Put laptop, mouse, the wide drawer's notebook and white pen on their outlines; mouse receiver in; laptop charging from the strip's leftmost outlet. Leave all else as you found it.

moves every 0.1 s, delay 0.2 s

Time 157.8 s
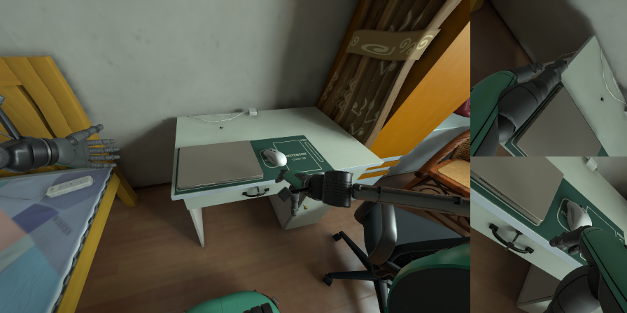C543 R547610324500600503481497598096t515482620i521608623m504612622r487612618l472609599e626537260 L420567340576524561559435452034t569412587i532367608m506359614r479367609l454388594e395580221 E487536

B479504500
B490502500
hold
hold
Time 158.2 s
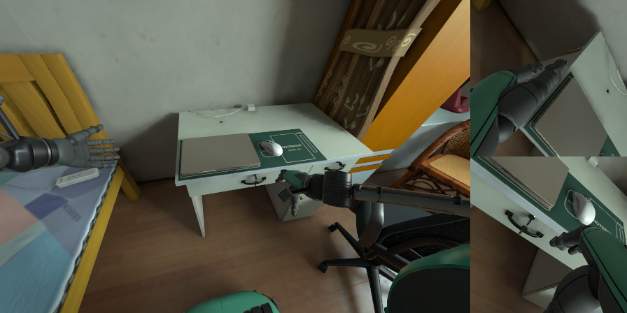C543 R547610324500600503481497598096t515482620i521608623m504612622r487612618l472609598e626537262 L420567340576524561559435452034t569412587i532367608m506359614r479367609l454388594e395580223 E487536

hold
hold
hold
E494501
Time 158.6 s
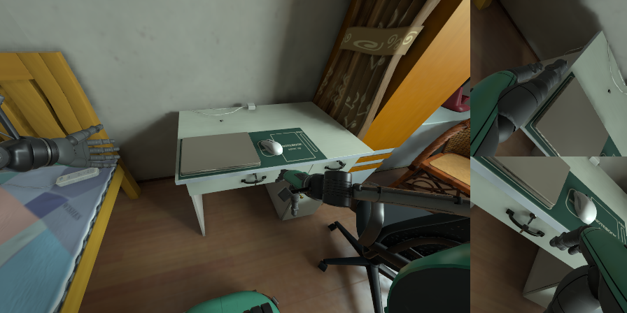C544 R547611324500600502481498598096t515482620i521608623m504612622r487612618l472609598e626536261 L420568340576524561559435452034t569412587i532367608m506359614r479367609l454388594e395580222 E487536

E478504
E461507
E456508
hold
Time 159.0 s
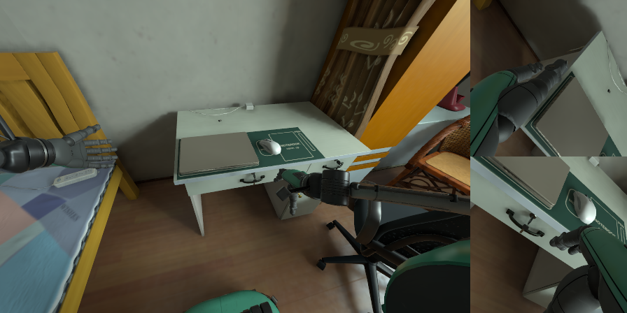C544 R543610326500600503477497597096t515482620i521608623m504612622r487612618l472609598e624536267 L416567337573524564561435454034t569412587i532367608m506359614r479367609l454388594e395580218 E485536

hold
hold
hold
hold
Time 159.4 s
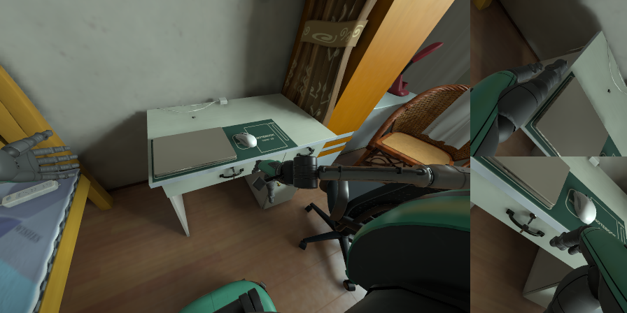C545 R530610331499600503464497593096t515482620i521608623m504612622r487612618l472609598e618536283 L402567325564524573566435463034t569412587i532367608m506359614r479367609l454388594e397579205 E477537

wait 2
Ri500503498l501500501
Rt501501500i499502498m500490501r500497501
Rt501503501i497500499m500465495r500476502l501487507
Rt500505502i495499500m501439472r501439485l504455506
Rm502446457r502435458l506434483
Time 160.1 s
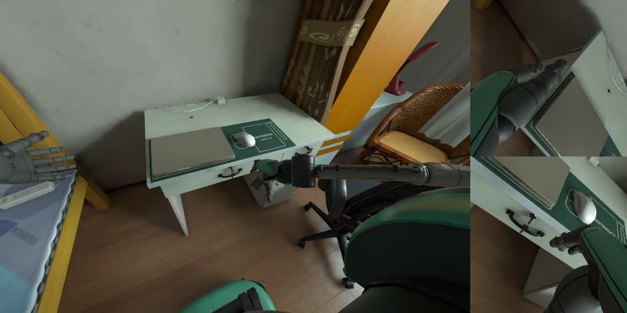C545 R530610331499600503464497593096t515483621i520606624m504598623r487605620l472607601e618536283 L402567325564524573566435463034t569412587i532367608m506359614r479367609l454388594e398579205 E477537

Rt500504502r503456451l506446457
Rt500502501l503475457
Rm500498493r501498488l500497477
Rm500499494l501500495
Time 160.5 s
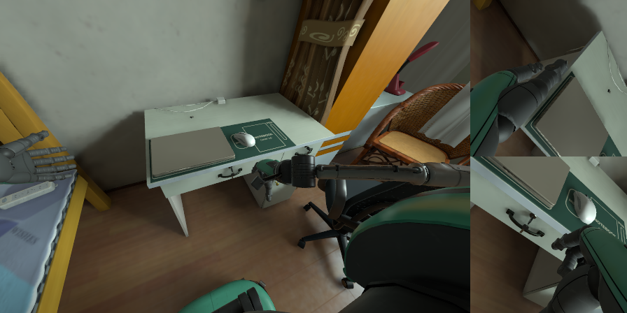C545 R530610331499600503464497593073t515487623i516605624m506544581r490540573l478538568e618536283 L402567325564524573566435463034t569412587i532367608m506359614r479367609l454388594e398579205 E477537

R500499505500502501500t500504501i499496501r500501495l501500497
R500497519501508504500t500505501i499495501
R500495532502514506500t500504501i500495501m500500499
R501494538502517507500t500506501i500497500
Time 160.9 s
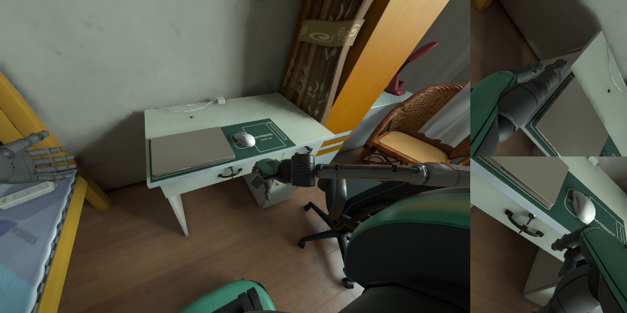C545 R530610334497600503469496595066t515491624i515600626m506544575r490540567l479539560e618537284 L402567325564524573566435463034t569412587i532367608m506359614r479367609l454388594e398579205 E477537

R501494539502518508500i500500499
R500494539502518508500t500504500i500502499
R500494539502518507500i500504498
R500494539502518507500i500504498
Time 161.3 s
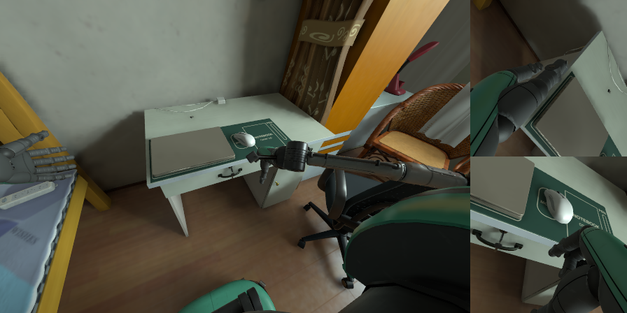C545 R530607350488599507494492599057t515497625i515593627m506544575r490540566l479539560e614547286 L402567325564524573566435463034t569412587i532367608m506359614r479367609l454388594e397579205 E477537

R500494539502518507500i500504498
R500494538502518508500t500511501i500498500m500500499r500500499l500500499
R500495538502517507500t499500500i500509498m500500499r500500499l499500500
R500495538503517507500t500498500i500506498m501500500r500501500l500500501
